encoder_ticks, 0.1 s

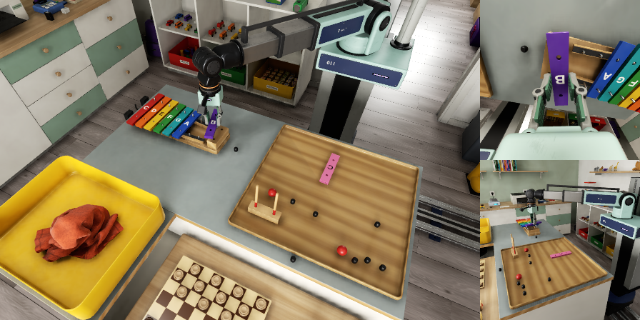R joints 29 93 123 124 0 -93 134, 665 -347 104, 0 1 -100, 28 -96 -1, 29. Torso joints 607. Camera 1326 92 812, -58 -29 -76, -45 89 0
2384,3104,123,124,2051,989,3575,29,607

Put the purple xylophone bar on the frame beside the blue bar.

2416,3100,137,138,2046,995,3685,0,607
